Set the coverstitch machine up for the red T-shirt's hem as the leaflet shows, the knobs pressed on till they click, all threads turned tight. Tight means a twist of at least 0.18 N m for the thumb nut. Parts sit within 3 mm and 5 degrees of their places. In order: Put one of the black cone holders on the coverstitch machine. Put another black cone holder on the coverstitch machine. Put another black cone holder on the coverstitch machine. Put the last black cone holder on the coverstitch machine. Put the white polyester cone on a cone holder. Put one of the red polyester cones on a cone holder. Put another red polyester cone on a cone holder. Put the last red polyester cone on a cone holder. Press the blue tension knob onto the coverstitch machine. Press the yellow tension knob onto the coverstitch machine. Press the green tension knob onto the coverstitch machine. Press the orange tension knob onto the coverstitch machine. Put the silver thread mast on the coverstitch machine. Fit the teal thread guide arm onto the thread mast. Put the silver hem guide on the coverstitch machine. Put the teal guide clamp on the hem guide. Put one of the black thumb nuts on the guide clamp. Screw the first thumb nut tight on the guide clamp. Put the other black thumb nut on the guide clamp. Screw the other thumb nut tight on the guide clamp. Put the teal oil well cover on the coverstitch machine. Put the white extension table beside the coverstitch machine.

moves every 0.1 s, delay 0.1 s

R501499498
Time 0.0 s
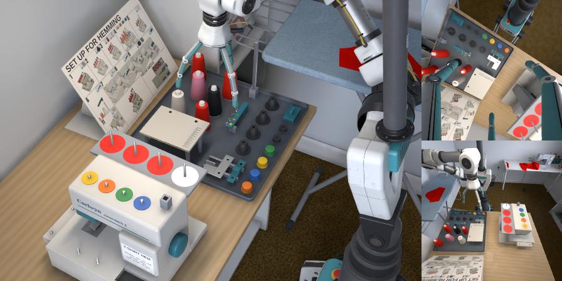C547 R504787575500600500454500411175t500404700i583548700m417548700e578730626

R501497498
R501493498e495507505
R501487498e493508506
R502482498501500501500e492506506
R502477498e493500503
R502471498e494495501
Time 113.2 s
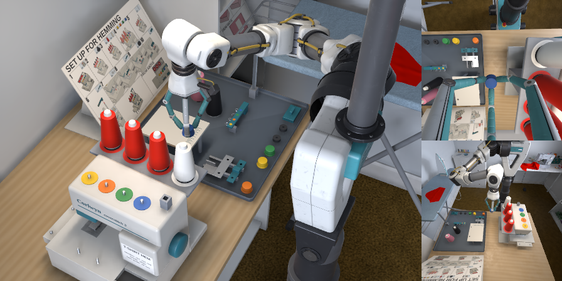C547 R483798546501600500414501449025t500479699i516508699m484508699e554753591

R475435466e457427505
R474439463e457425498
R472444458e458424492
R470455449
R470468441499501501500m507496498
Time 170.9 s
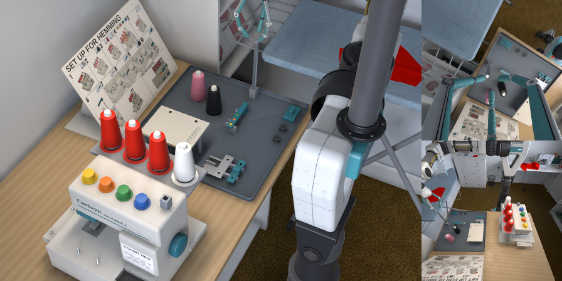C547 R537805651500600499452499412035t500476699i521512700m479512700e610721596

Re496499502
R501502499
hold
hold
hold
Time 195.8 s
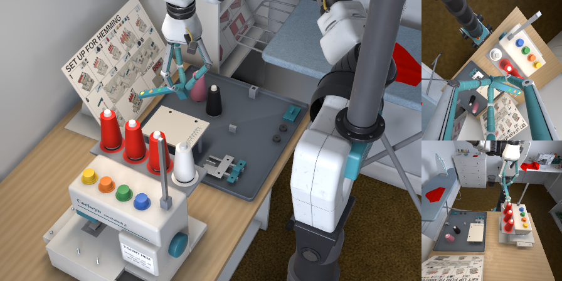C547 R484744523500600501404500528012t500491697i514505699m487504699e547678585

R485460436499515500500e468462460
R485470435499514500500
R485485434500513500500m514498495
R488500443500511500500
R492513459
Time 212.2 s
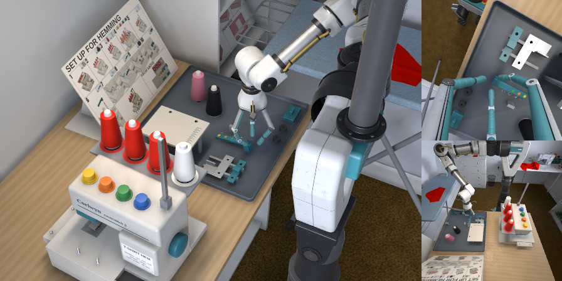C547 R532852589512599493415513552034t500477699i520512699m480511699e601728598

R479485511492500488500m500501500
R483501509
R492507504
R497506502500500499500
hold
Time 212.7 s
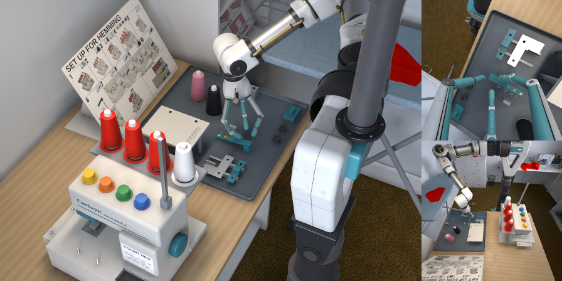C547 R528851592520597487417523551034t500476699i520512699m480512699e590728600

R500500499
hold
hold
hold
R502509498
R503519497t500503500i498499500m502499500
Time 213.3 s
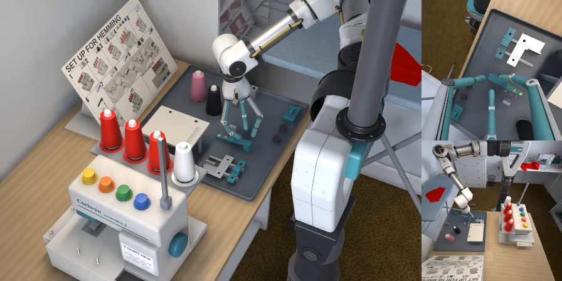C547 R527851592520597488417523551034t500476699i520512699m480512699e589729600

R505527496t500505500i496498500m504498500
R505527496t500505500i496498500m504498500
R504519497t500505500i496498500m504498500
Rt500504500i496497500m504498500
Rt500502499i498499499m502499499
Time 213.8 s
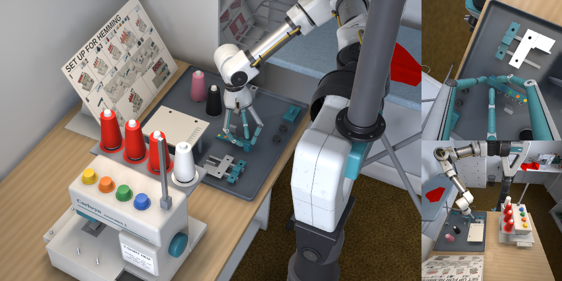C547 R529861591520597488417523551022t500483699i516509699m484509699e586732600

Rt500505498i493496497m507496497
Rt500509497i488494496m512493496
Rt500510497i487493496m513492496
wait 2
R501489498m512494495
R500478498
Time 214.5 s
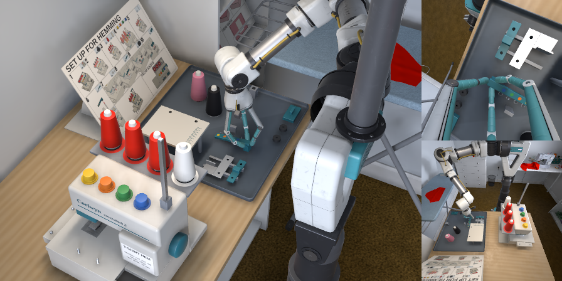C547 R529861591520597488417523551017t500486698i513507699m486507699e587732600

R499461497501501500500e517486500
R498449495501500501500e520481500
R495438492501500501500
R492431488501500502500
R488428483501500502500
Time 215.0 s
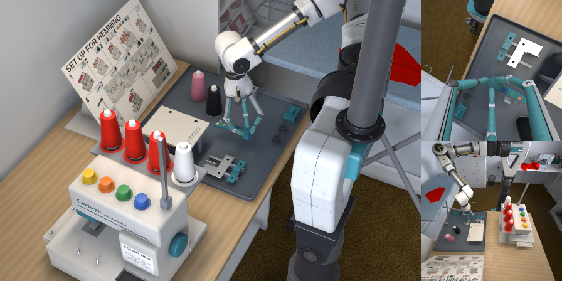C547 R527842589518598489417521551017t500486698i514507699m487508699e595726599

R484429478501500502500i487494495m512494496
R480432473
R476435469501500501500
R473438465502500502500
R470441461e479482503
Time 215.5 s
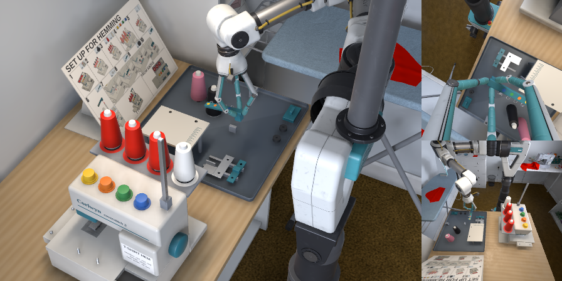C547 R519815579515598491416518552017t500486698i513508699m486508699e596720599

R469445457502500502500e472480503
R468447455501499502500
R469449453501499503500
R469449452501500503500
R471449451501500503500t500507498m513494495
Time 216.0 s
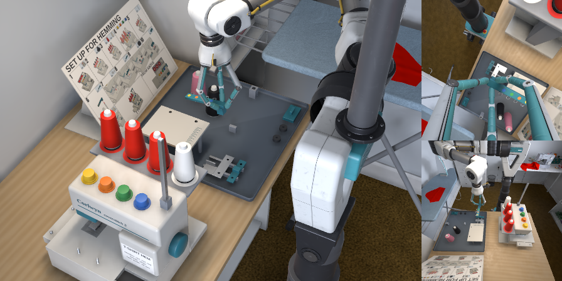C547 R506794562512599493415513551017t500486698i513508699m486508699e582712600

R471449451501500503500
R473448450501500503500
R475447450501500503500e460468490
R477445451502500502500e461464488
R479445451502500502500
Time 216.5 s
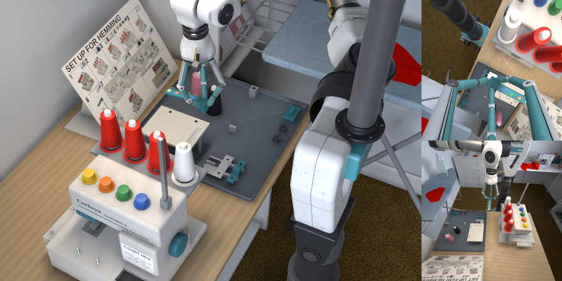C547 R495773544508600496415509552017t500486698i513508699m486508699e565700597

R480445451501499502500
R482445450501499503500
R483444450501499503500
R484444449501500503500e470461474
R485445448501500502500i486494495m514495495
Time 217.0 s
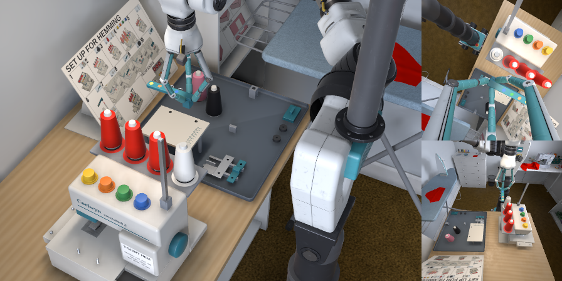C547 R486750523504600498414504551017t500486698i513508699m487508699e549685589

R485446447501500502500
R485450444501500502500
R484456441501500502500
R483471439501500502500
R482486440501500502500e466479461
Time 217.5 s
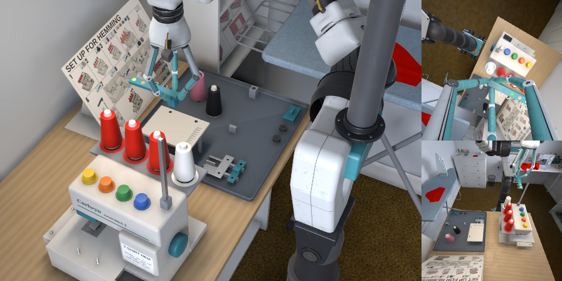C547 R480733503501600500414501551017t500487698i513508699m487508699e535670573

R486504453e473489472
R491514469
R496515485
hold
hold
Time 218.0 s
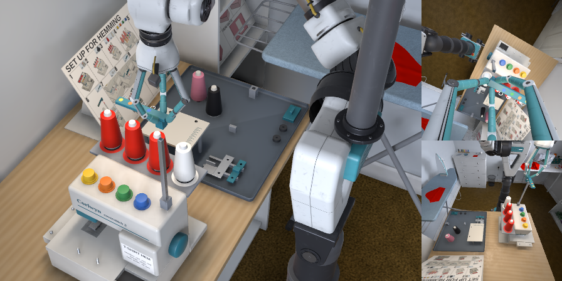C547 R476736491501600501414500551017t500487698i513508699m487508699e527667565

hold
hold
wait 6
R501500497
hold
hold
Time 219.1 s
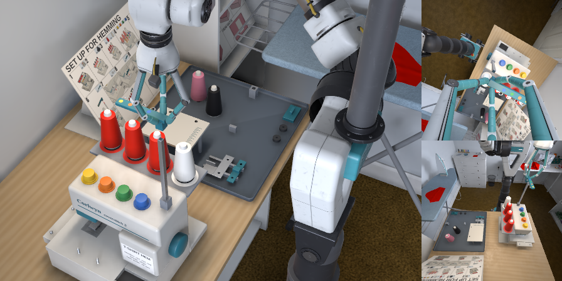C547 R476737491500600500414500551017t500487698i513508699m487508699e527667565

hold
R500500493500500501500
R500502487500500502500
R501503482500501503500
R501503482500501503500
R501503486i485495494
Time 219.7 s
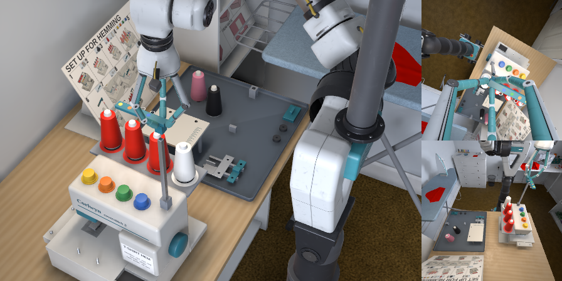C547 R475738487498600500414499552017t500487698i513508699m487508699e525666563

R501504492500500502500
R500506496
R500507498
R500508499
R501507499
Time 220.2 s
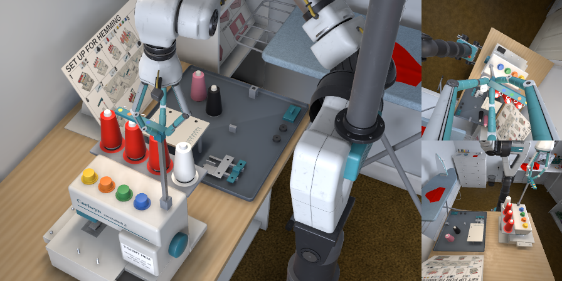C547 R475740485496600500415497552017t500487698i513508698m487508699e524667563

hold
R501505498
hold
hold
Rt500505499i485494495m513496496
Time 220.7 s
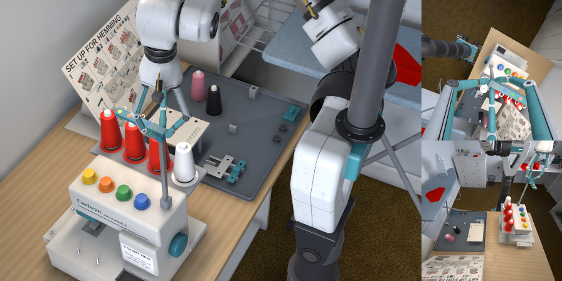C547 R475741485496600500415497552016t500487698i514509699m487508698e524667563

hold
R500502499
hold
hold
R500501498
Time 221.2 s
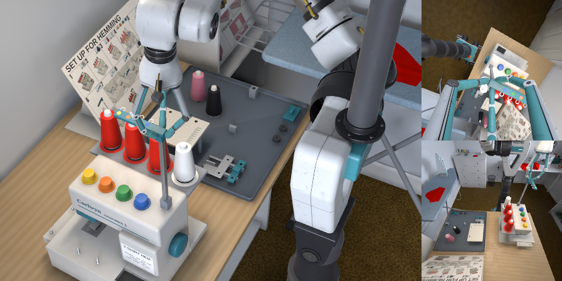C547 R475741485496600500415497552017t500487698i514508699m487508697e524667563

hold
R501501497
R502502498i483494494
R503502498
R503502499
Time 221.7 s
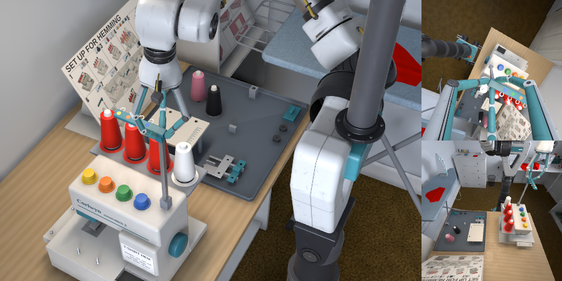C547 R475741485496600500415497552017t500487698i514508699m487508697e524667563

R502501500
R501501501
R499502501
hold
R498502499i484494494m513497497
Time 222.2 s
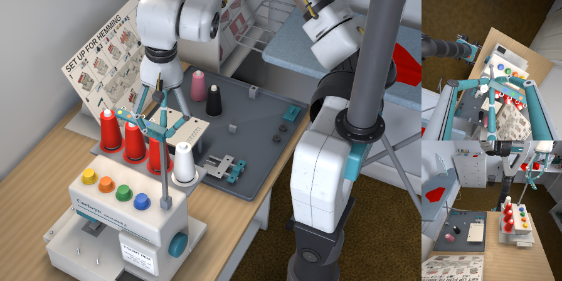C547 R475741485496600500415497552017t500487698i514508699m487508697e524667564

R498502498
R499502496
hold
R502502497
R502502499
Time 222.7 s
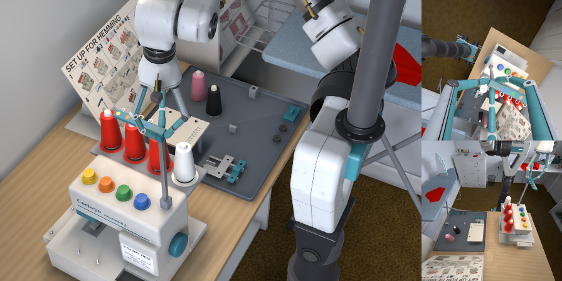C547 R475741485496600500415497552017t500487698i514508699m487508698e524667563

hold
hold
hold
hold
R501494500
R501487503
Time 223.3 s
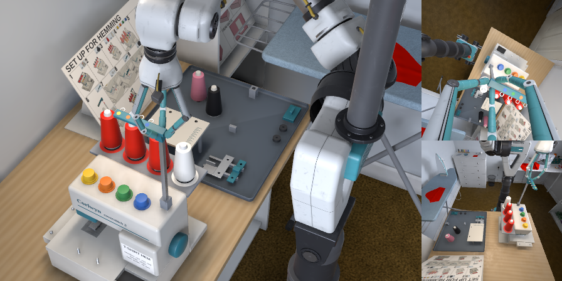C547 R475740485496600500415497552017t500487698i514508698m487508698e524667563

R501483511t500504499i482494494m513497497
R501484516
R502489515t500501500i488495496m509498498
Ri489495496m510498497
Ri487494496
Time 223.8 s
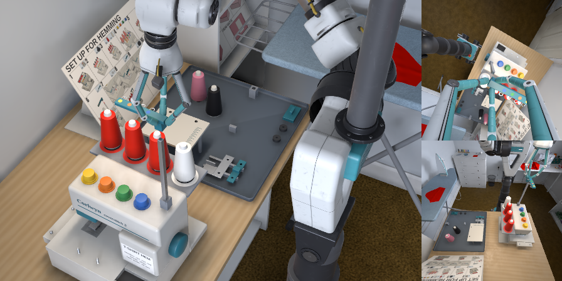C547 R476736491496600500415497552018t500486699i513508698m486508699e528667566

hold
hold
hold
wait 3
R500501492501501500500
R500503486501502501500i488495496e497495492
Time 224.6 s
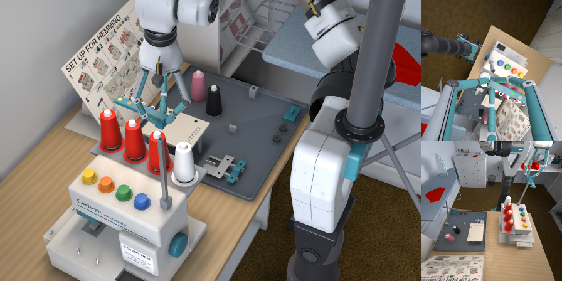C547 R476736490496600500415497552017t500486699i513508699m486508699e528667566

R500505481501503501500
R501505481501503502500
R501505486
R501506492
R501507496
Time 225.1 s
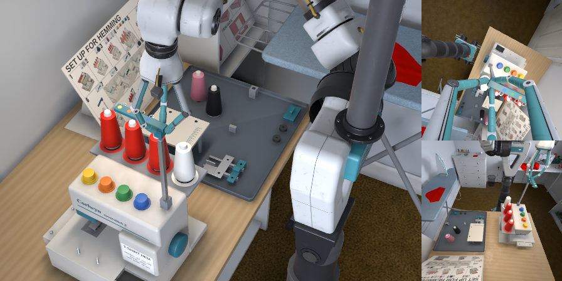C547 R475738485495600502417495555017t500486699i513508699m486508699e526665562

R501507498
R501507499
R500507499
Ri488496496
hold
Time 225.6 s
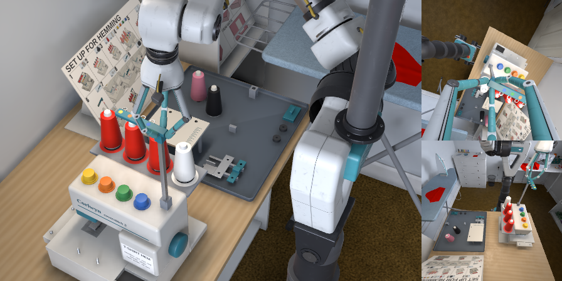C547 R475741485495600501416495555017t500486699i513508699m486508699e525666562

R501500498
hold
hold
hold
R500505498
R500510498m511498497
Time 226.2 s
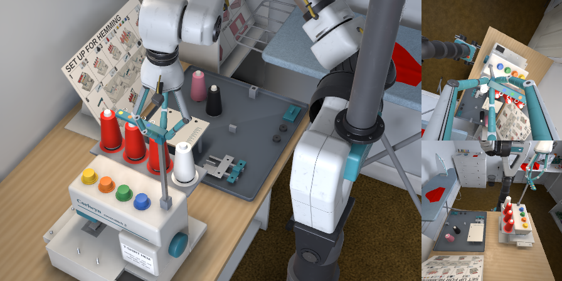C547 R475742485495600501417495555017t500486699i513508699m486508699e525666563

R500515498
R501515498
R501510498
R501505498
hold
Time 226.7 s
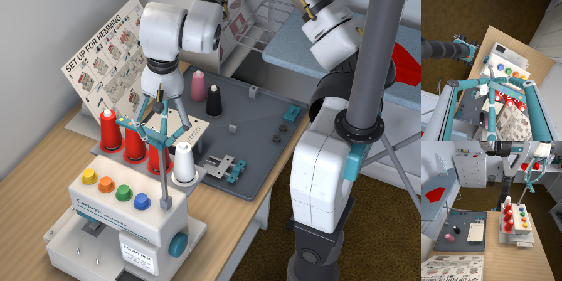C547 R475746485494600501417495555017t500486699i513508698m486508699e523668563

Rt500503499i487495496m513497496
Rt500505498i486495495m514496495
Rt500506498i484494495m515496495
Rt500503500i492497498m508498498
Rt500499500i500500501m500500501
Rt500498500i501500500m499501500
Rt500498500i501501500m499501500
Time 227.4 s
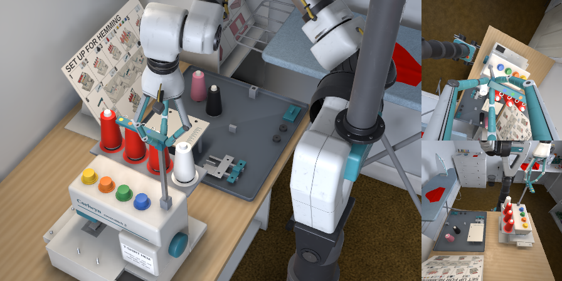C547 R475747485494600501417495555019t500486699i515508699m485509700e523668563

Rt500497500i501501499m498501499
R500498498t500497500i502502500m498501500
R500492499t500494500i504503500m496502500
R500483499t500495501i503502501m497501501
R498476508t500494501i505503501m496502501
